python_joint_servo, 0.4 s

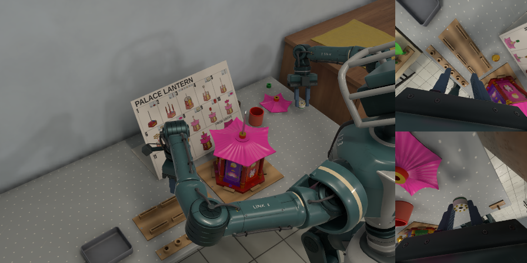R joints 91 47 -113 58 -56 93 -135, 479 -355 61, -39 30 -87, -62 -78 1, 31. L joints 116 67 -113 102 100 -89 -120, 441 362 173, 0 0 -100, 46 -89 -1, 47. Torso joints 323. Base. Camera -202 918 1175, 52 -52 -68, -69 -72 2
right.servo_j([1.591, 0.820, -1.965, 1.015, -0.982, 1.629, -2.357])
right.gripper.move(0.031)
left.servo_j([2.018, 1.166, -1.976, 1.774, 1.740, -1.552, -2.093])
left.gripper.move(0.047)
torso.move(0.323)
base.move(0.000, 0.000, 0.000)

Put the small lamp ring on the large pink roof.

right.servo_j([1.747, 0.790, -1.946, 1.311, -0.916, 1.599, -2.031])
right.gripper.move(0.000)
